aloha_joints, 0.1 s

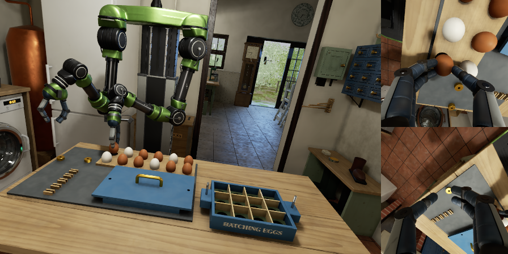R joints 5 1 136 -22 -93 -161, 468 -304 179, 11 -8 -99, -82 56 -14, 25, tips 0 -22 145, 12 20 146, -12 20 146. L joints -52 5 113 -40 -95 -125, 403 -66 77, 6 2 -100, 97 25 7, 26, tips 0 22 145, 12 -22 147, -12 -21 147. Torso joints 599. Base. Camera 1275 336 501, -95 -6 -32, -10 99 12
[-0.912, 0.083, 1.972, -0.695, -1.665, -2.182, 0.21, 0.000, 0.022, 0.145, 0.012, -0.022, 0.147, -0.012, -0.021, 0.147, 0.083, 0.013, 2.381, -0.376, -1.619, -2.802, 0.20, 0.000, -0.022, 0.145, 0.012, 0.020, 0.146, -0.012, 0.020, 0.146, 0.599, 0.000, 0.000, 0.000]

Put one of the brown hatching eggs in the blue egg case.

[-0.856, 0.118, 2.079, -0.714, -1.780, -2.268, 0.09, 0.000, 0.014, 0.143, 0.012, -0.015, 0.145, -0.012, -0.014, 0.145, 0.083, 0.013, 2.381, -0.377, -1.619, -2.801, 0.20, 0.000, -0.022, 0.145, 0.012, 0.021, 0.146, -0.012, 0.021, 0.146, 0.599, 0.000, 0.000, 0.000]
